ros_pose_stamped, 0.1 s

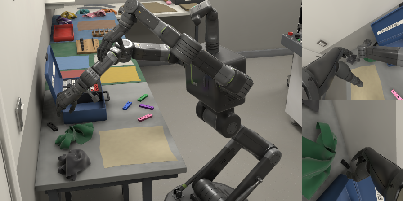R 707 -183 948, 6 -48 -88, 99 15 -1, 24, tips 15 20 124, 15 74 126, 6 44 74, -10 40 66, -22 38 60. L 499 -74 1227, 0 0 -100, -100 0 0, 96, tips 15 12 123, 21 -106 124, 4 -106 125, -13 -107 122, -28 -104 102. Base. Camera 1084 1467 1808, -40 -80 -44, -89 45 -1
right_pose: {position: {x: 0.7071, y: -0.1828, z: 0.9480}, orientation: {x: 0.630, y: 0.735, z: -0.167, w: 0.185}}
right_gripper: {position: 0.0243}
right_thumb: {thumb_x: 0.0151, thumb_y: 0.0197, thumb_z: 0.1241}
right_index: {index_x: 0.0150, index_y: 0.0743, index_z: 0.1256}
right_middle: {middle_x: 0.0060, middle_y: 0.0437, middle_z: 0.0744}
right_ring: {ring_x: -0.0099, ring_y: 0.0403, ring_z: 0.0660}
right_little: {little_x: -0.0216, little_y: 0.0384, little_z: 0.0595}
left_pose: {position: {x: 0.4994, y: -0.0738, z: 1.2266}, orientation: {x: 0.707, y: -0.707, z: -0.001, w: 0.000}}
left_gripper: {position: 0.0960}
left_thumb: {thumb_x: 0.0151, thumb_y: 0.0120, thumb_z: 0.1231}
left_index: {index_x: 0.0211, index_y: -0.1057, index_z: 0.1242}
left_middle: {middle_x: 0.0040, middle_y: -0.1062, middle_z: 0.1253}
left_ring: {ring_x: -0.0125, ring_y: -0.1069, ring_z: 0.1215}
left_little: {little_x: -0.0281, little_y: -0.1044, little_z: 0.1022}
base: {forward: 0.0000, left: 0.0000, turn_left: 0.000}

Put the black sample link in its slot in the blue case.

right_pose: {position: {x: 0.7382, y: -0.1948, z: 0.9221}, orientation: {x: 0.622, y: 0.740, z: -0.165, w: 0.194}}
right_gripper: {position: 0.0246}
right_thumb: {thumb_x: 0.0151, thumb_y: 0.0198, thumb_z: 0.1242}
right_index: {index_x: 0.0152, index_y: 0.0744, index_z: 0.1252}
right_middle: {middle_x: 0.0059, middle_y: 0.0441, middle_z: 0.0742}
right_ring: {ring_x: -0.0100, ring_y: 0.0403, ring_z: 0.0663}
right_little: {little_x: -0.0214, little_y: 0.0384, little_z: 0.0595}
left_pose: {position: {x: 0.4994, y: -0.0741, z: 1.2267}, orientation: {x: 0.707, y: -0.707, z: -0.002, w: 0.001}}
